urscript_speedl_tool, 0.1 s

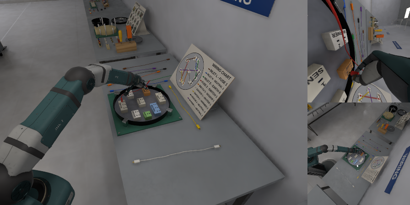R -49 683 964, 64 73 23, -33 -2 94, 2, tips 16 34 124, 16 58 125, 7 46 63. Base. Camera 766, 0 65 76, 100 0 0

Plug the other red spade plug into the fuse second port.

speedl(in_tool([0.011, 0.005, 0.025, 0.00, 0.00, 0.00]), a=5)
rq_move(255)
set_thumb([0.000, 0.000, 0.000])
set_index([0.000, 0.000, 0.000])
set_middle([0.000, 0.000, 0.000])
set_base([0.000, 0.000, 0.00])
